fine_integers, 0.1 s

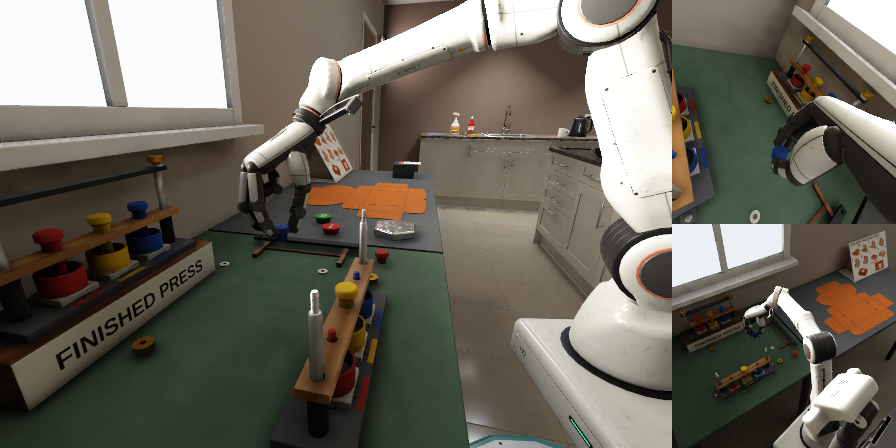R 640 -124 134, -6 11 -99, 88 47 0, 21, tips 21 43 176, 34 85 178, 9 85 178, -14 60 80, -31 60 72. Base. Camera 509 453 337, 4 -94 -33, -100 -4 0
64010,-12414,13366,-15569,-25983,-1018,2080,2140,4281,17610,3425,8474,17825,896,8509,17777,-1405,6038,7973,-3119,5966,7245,0,0,0

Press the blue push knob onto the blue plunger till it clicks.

61905,-8066,15169,-15524,-25949,-1073,638,2461,7214,16679,3094,6882,17299,847,7183,17215,-1421,6069,7931,-3066,5964,7247,-1,2,0
